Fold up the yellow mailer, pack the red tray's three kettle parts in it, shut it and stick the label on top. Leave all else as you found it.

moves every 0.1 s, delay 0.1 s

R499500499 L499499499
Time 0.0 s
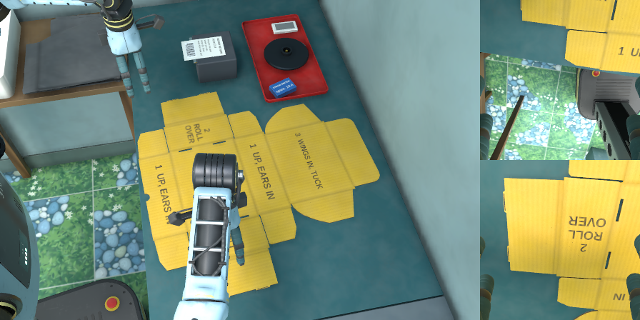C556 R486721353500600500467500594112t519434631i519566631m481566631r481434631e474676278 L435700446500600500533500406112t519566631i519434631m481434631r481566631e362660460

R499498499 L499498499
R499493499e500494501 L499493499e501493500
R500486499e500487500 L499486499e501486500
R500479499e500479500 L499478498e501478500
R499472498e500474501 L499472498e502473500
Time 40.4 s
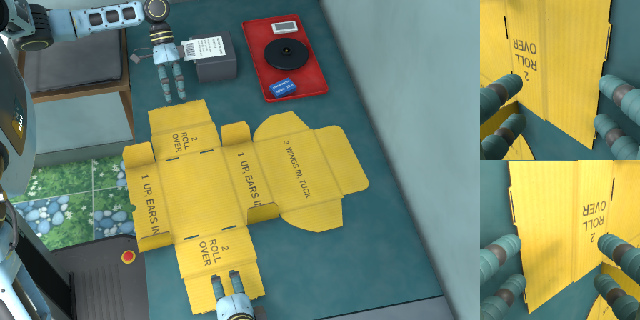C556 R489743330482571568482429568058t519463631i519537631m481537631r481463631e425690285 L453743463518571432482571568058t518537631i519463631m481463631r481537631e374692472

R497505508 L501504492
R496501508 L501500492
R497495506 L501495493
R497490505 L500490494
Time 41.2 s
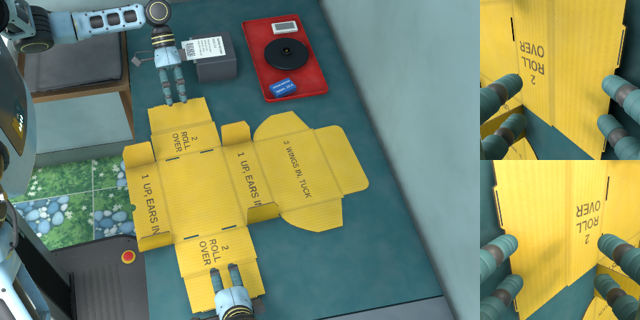C556 R489740333481568571482427566061t519459631i519537631m481537631r481460631e424690285 L454740461519568429482573566061t518540631i519463631m481463631r481540631e373693472

R498477506520500505500t499506500r500506500 L501478493480500494500t500495500r500494500
R497478508521500506500 L502479492479500494500t500494500r500493500
R496481510520500505500t500507500r500507500 L502481489480500494500
R496485511518500505500 L502484489482500495500t500493501r500493501
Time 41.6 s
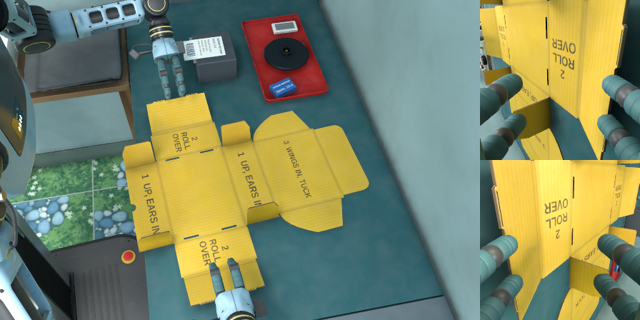C556 R488732334478553582486415552059t518461631i519537631m481537631r481461631e425690287 L454732460522553418486584552059t518539631i519463631m481463631r481539631e375693471

R497491509t500505501r500505501 L502490490487500496500r500495501
R497495507508500502500r500502501
R498498504t500500501r500499501 Lt501501501
Rt500497501 Lt501503501r500502501
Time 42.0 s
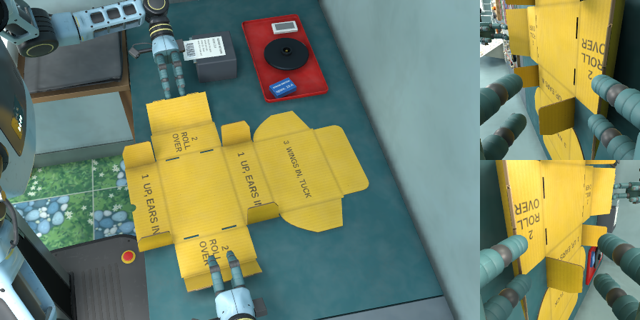C556 R488729336477543587489410541052t518468631i519537631m481537631r481468631e425691288 L455729458523543413489591541052t518531631i519463631m481463631r481532631e376694470

Rt500496501r500496500 Lt501505500r500504501
Rt500495500r500495500 Lt500506500r500505501
Rt500495500r500495500 Lt500506500r500505500
Rt500493500i500502500m500502500r500493500 Lt500508500i500498500m500498500r500507500
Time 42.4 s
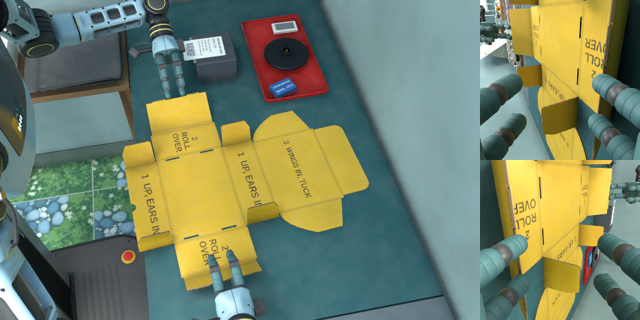C556 R488729336477542588489409541054t518466631i519537631m481537631r481466631e425691288 L455728458524542412489591540054t519533631i519463631m481463631r481533631e376694470

R500498498495500499500t500480500i500514500m500514500r500480500 L498499501505500502500t500521499i500486500m500486500r500520499
R502495494489500497500t500473499i500520500m500520500r500470498 L497496504512500504500t500535497i500475500m500475500r500536497
R504493500483500495500t500472497r500470496 L498496495519501506500t500540494i500477500m500477500r500537496
R506492508481500494500t500484498r500485498 L501496482522501506500t500525495i500482499m500482499
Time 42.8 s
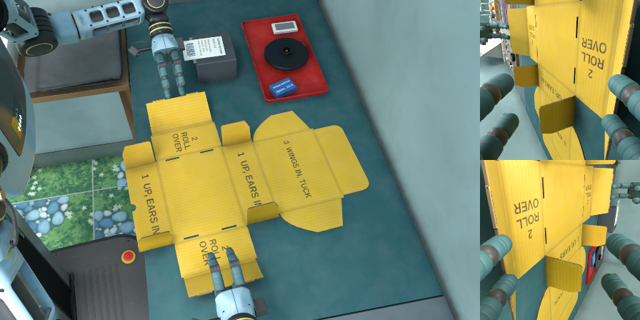C556 R488728335477548585488412547090t518444631i519551631m481551631r481445631e425690286 L455728459522549416487587547097t519560630i519447632m481447632r481558631e374693471

R506492518479500494500t500500501r500500501 L503496468523500506500t500503501r500505500
R507492526479500493500t500507502i500502500m500502500r500507502 L505498458523500506500t500491504r500495502
R508493531479500493500 L506499454523500506500r500493503
R509493533479500493500t500504500 L507500452523500506500e508505493
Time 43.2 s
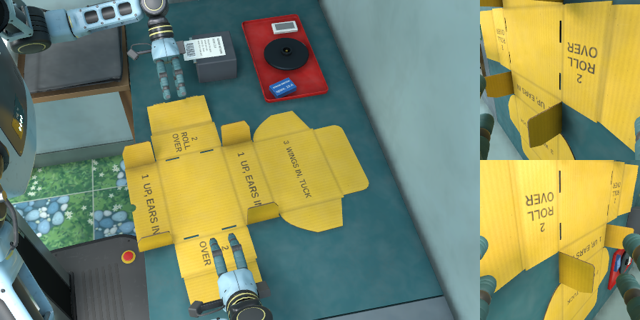C556 R491726340481568571482426565101t518440631i519557631m481557631r481440631e427689285 L456728449518570431482571568112t519569630i519434631m481434631r481570630e371693471

R508493533479500494500 L507500452523500506500t500498501e516506492
R508493533479500494500 L507500452523500506500e523507490
R508493533479501493500r500501500 L506500452524500506500r500499500e530507488
R509494534478501493500 L507500452524500506500e535507484
